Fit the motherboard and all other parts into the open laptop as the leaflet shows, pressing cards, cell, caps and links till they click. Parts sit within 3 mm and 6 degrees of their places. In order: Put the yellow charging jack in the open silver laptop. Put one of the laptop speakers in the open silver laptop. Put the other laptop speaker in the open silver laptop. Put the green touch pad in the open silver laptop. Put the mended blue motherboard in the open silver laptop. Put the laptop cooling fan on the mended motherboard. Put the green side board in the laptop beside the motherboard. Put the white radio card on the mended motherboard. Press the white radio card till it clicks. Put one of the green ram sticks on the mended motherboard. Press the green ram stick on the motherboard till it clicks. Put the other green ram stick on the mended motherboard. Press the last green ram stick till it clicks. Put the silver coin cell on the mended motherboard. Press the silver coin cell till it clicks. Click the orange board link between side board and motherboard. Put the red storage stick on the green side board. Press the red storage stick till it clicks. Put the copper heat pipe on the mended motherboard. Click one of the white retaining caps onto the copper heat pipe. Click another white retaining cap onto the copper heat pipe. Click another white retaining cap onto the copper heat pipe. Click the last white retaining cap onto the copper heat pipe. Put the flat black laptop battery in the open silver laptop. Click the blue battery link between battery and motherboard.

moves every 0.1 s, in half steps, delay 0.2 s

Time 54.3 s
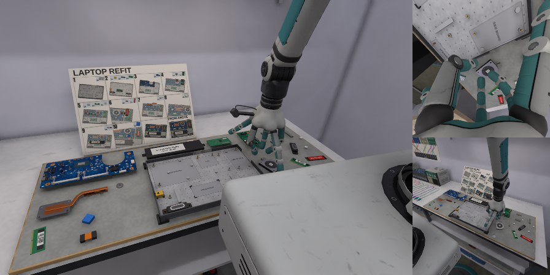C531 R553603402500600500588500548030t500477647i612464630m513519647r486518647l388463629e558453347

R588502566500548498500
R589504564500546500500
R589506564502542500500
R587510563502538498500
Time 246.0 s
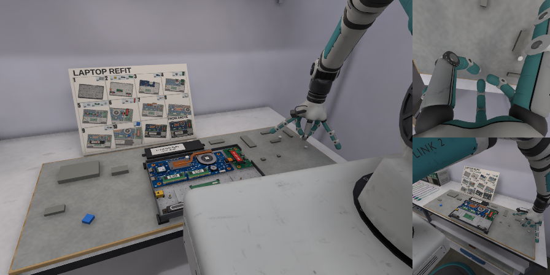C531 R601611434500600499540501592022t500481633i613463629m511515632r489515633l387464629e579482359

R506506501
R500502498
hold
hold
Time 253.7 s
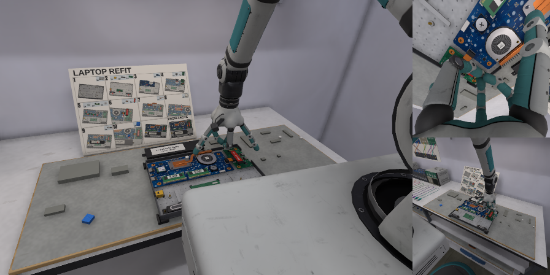C531 R520609411501600500482500598007t500490632i601467638m507509632r493510633l398467638e537465351

R398508468498484502500
R399508471500486502500
R409510472502490502500
R425512477500494502500
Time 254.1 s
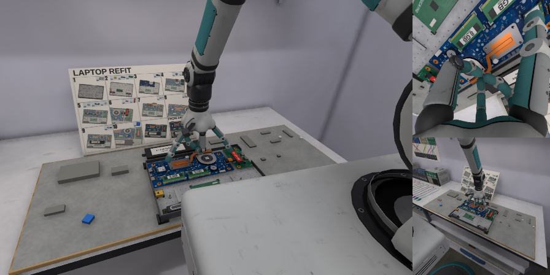C531 R498610404501600500469501595007t500490632i601467638m507509632r493510633l399467638e524467348

R446512483
R465510490
R483508493
R495506495
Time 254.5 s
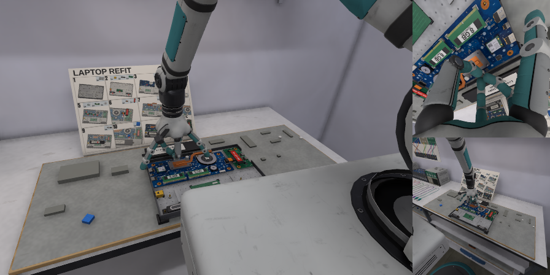C531 R481613399501600500464501593007t500490632i601467638m507509632r493510633l399467638e515471345

R500502498
R502500498
hold
hold
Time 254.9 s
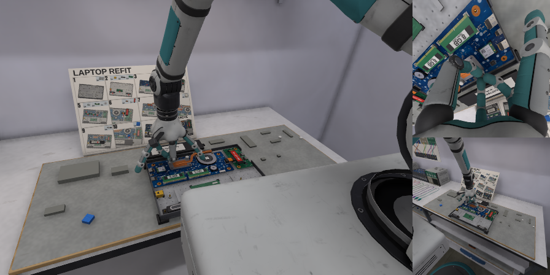C531 R478615399500600499464501593007t500490632i601467638m507509632r493510633l399467638e513472345

hold
hold
R506498499
hold
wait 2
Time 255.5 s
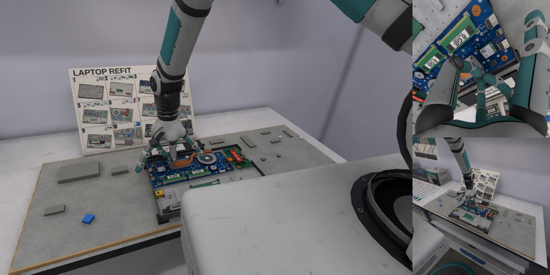C531 R478615398500600499464501593007t500490632i601467638m507509632r493510633l399467638e514472345

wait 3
R502502500502500500500
R500504502
R500506502
R502506500
R502506498
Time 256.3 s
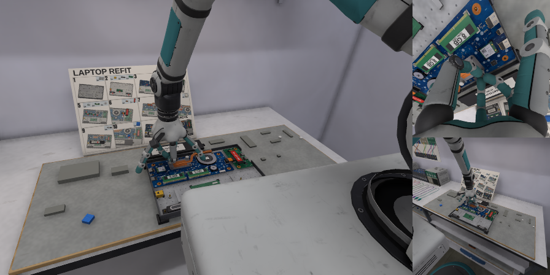C531 R478615399500600500464500593007t500490632i601467638m507509632r493510633l399467638e513473345

R502504498
R502506500
R502506500t500501500
R502506500
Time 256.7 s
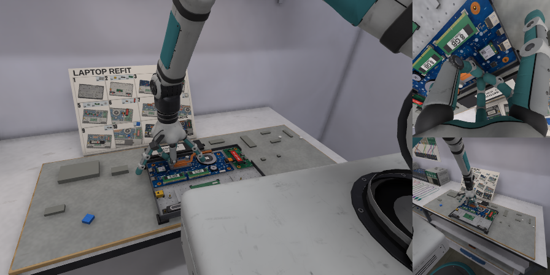C531 R478617399500600500464500593007t500490632i601467638m507509632r493510633l399467638e513474346

R502510500
R502512500
R502512500
hold
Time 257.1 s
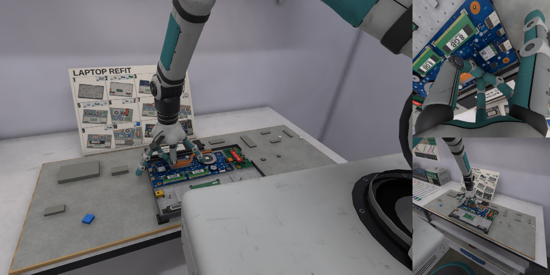C531 R478618399500600500464500593007t500489632i601467638m507509632r493509632l399467638e513475346

hold
R502506500
R502502500
hold
hold
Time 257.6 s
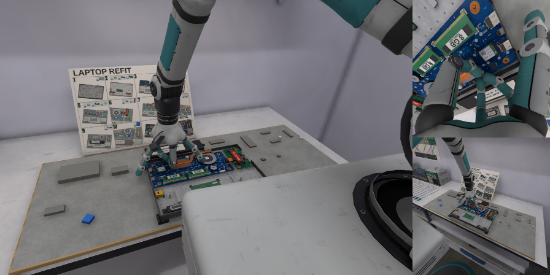C531 R478618399500600500464500593007t500489632i601467638m507509631r493509632l399467638e513475346

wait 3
R502500500t500501500r501499499
R502498500t500499500m500499500r500499500
R502496500m500501500r500501500
R502494500t500499500m501501500r499501500
R502486498t500499500m501502500r499502500
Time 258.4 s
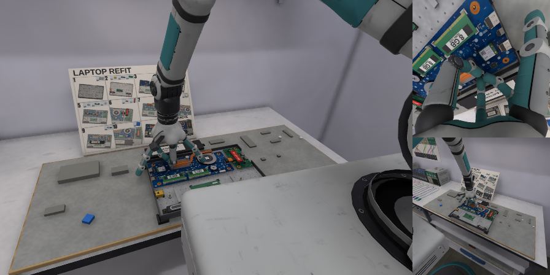C531 R478618399500600500464500593007t500489632i601467638m507509632r493509632l399467638e513475346

R502480498t500498500m501502500r499502500
R502476498t500495500i504499497m503504500r497504500l496499498
R502478498t500495500i507498494m502504500l493498495
R502482498i509497493l492498494
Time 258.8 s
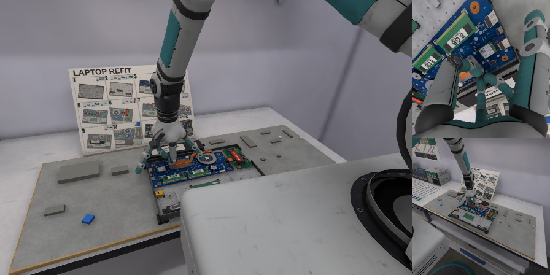C531 R478615399500600500464500593010t500487632i601467638m508510632r492511632l399467638e513473346

R502486498i508498494m501502501l493498494
Ri505498496
Ri502499498l496499497
hold
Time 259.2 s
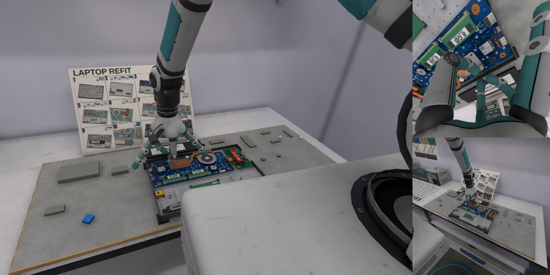C531 R478612399500600500464500593019t500482632i610464632m510514632r489514632l391465633e514470344

hold
Ri502500498
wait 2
R519488505500502500500t500499500i503499497m500501500r499501500
R540480515500508500500
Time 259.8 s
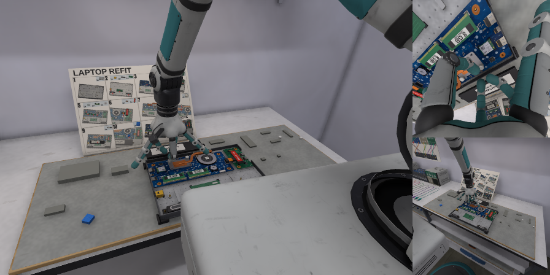C531 R478612399500600500464500593019t500482632i611464631m511514632r489514632l387464629e514470344

R567478526500514500500
R587482535500518500500
R602484542500520500500
R606488544500522500500
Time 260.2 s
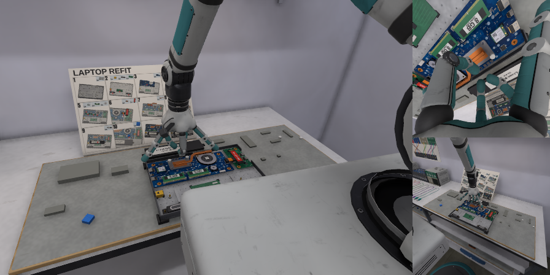C531 R488608403500600500471500596021t500481632i612464630m511515633r489515632l387464629e519468345

R606490542500522500500
R606492542500522500500
R608494543502522498500
R608496543502520498500
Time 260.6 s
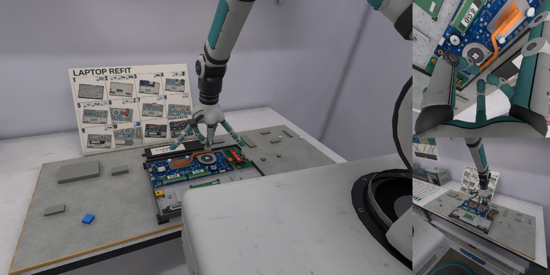C531 R510606413500600500486500599021t500481632i612464630m511515633r488515632l387464629e531466350

R606496544500520500500
R606496544500520500500
R606498542500520500500
R606500542500520498500
